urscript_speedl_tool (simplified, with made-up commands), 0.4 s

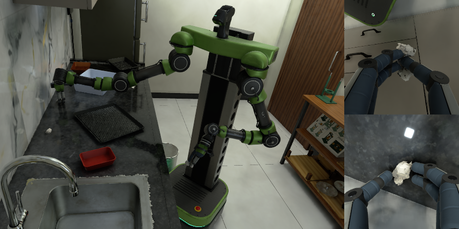R -643 829 1491, -10 98 16, 54 19 -82, 30, tips 0 -24 145, 12 24 146, -12 24 146. L 223 993 1171, -37 93 5, -13 0 -99, 0, tips 0 7 145, 12 -5 148, -12 -5 147. Base. Camera 1709, 6 50 86, 99 -11 0

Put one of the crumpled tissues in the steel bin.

right: speedl(in_tool([-0.001, 0.000, 0.001, 0.00, 0.00, 0.00]), a=5)
right: rq_move(221)
right: set_thumb([0.000, 0.015, 0.000])
right: set_index([0.000, -0.011, -0.001])
right: set_middle([0.000, -0.010, -0.001])
left: speedl(in_tool([0.000, 0.000, 0.000, 0.00, 0.00, 0.00]), a=5)
left: rq_move(255)
left: set_thumb([0.000, 0.000, 0.000])
left: set_index([0.000, 0.000, 0.000])
left: set_middle([0.000, 0.000, 0.000])
set_base([0.000, 0.000, 0.000])
